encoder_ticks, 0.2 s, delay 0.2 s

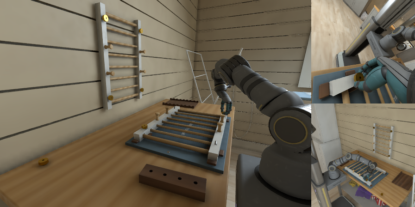R joints 38 56 -49 59 27 107 156, 249 -402 62, 7 -11 -99, -57 81 -13, 19, tips 13 21 105, 20 54 105, 5 52 105. Torso joints 493. Base. Camera 216 474 309, 45 -86 -24, -89 -46 0
2480,2686,1495,2716,2357,3263,3819,19,13,21,105,20,54,105,5,52,105,493,0,0,2048

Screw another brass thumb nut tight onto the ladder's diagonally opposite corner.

2424,2648,1498,2785,2256,3180,3623,25,13,18,105,20,58,105,5,54,105,493,0,0,2048
